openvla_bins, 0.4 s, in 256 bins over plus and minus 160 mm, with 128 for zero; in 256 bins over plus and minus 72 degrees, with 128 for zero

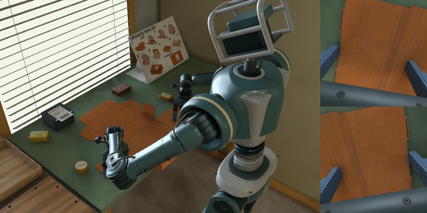R 111 39 1878, -9 78 62, 61 -45 65, 110. L -195 268 1569, -5 75 65, 61 -49 62, 110. Base. Camera 1165, 0 -80 -60

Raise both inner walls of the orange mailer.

130 121 123 128 128 128 255 127 123 122 128 128 128 255 128 128 128
